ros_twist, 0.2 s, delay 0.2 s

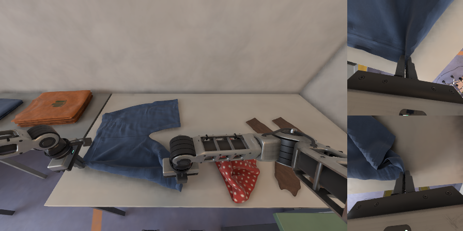R 271 -21 852, 0 0 -100, 9 -100 0, 4. L 324 393 832, 0 0 -100, -99 -14 0, 5. Base. Head 0 46. Camera 121 0 1344, 70 0 -72, 0 -100 0

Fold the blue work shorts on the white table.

right_twist: {linear: {x: -0.010, y: 0.000, z: -0.018}, angular: {x: 0.01, y: 0.00, z: -0.02}}
right_gripper: {position: 0.001}
left_twist: {linear: {x: 0.000, y: 0.000, z: 0.000}, angular: {x: 0.00, y: 0.00, z: 0.00}}
left_gripper: {position: 0.002}
cmd_vel: {linear: {x: 0.000, y: 0.000}, angular: {z: 0.00}}
head: {pan: 0.00, tilt: 0.00}
